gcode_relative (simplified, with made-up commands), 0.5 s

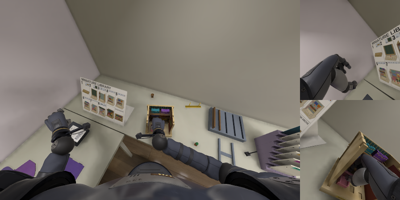R 408 -26 74, 25 6 -97, 97 -9 24, 0, tips 16 38 125, 16 58 125, 7 44 65, -10 41 58, -22 41 52. L 400 478 220, 54 45 -71, -54 -45 -71, 28, tips 14 -18 124, 15 -76 126, 6 -44 74, -10 -40 66, -21 -39 60. Base. Head 0 52. Camera 126 0 722, 61 0 -79, 0 -100 0

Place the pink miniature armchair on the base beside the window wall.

T1 G91 G1 X2.5 Y1.3 Z-1.4 A0.0 B0.0 C0.0 S0.5
T1 M100 (index) 0.1 1.2 0.9
T1 M100 (ring) -0.3 1.2 -0.3
T2 G91 G1 X0.0 Y0.0 Z0.0 A0.0 B0.0 C0.0 S27.3
